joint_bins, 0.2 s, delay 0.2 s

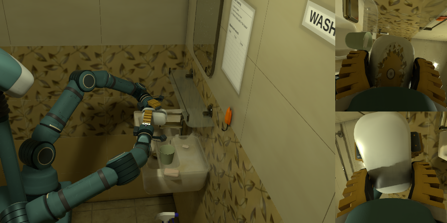R joints -18 72 32 83 125 42 -93, 538 386 176, 25 94 21, 6 20 -98, 59. L joints 43 37 6 74 56 88 142, 583 409 184, 40 -90 -18, -3 -21 98, 66. Torso joints 13. Camera 352 -1001 1092, 17 83 -53, 99 -16 5

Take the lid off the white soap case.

128 128 128 128 128 128 128 97 128 130 126 121 126 130 132 91 128
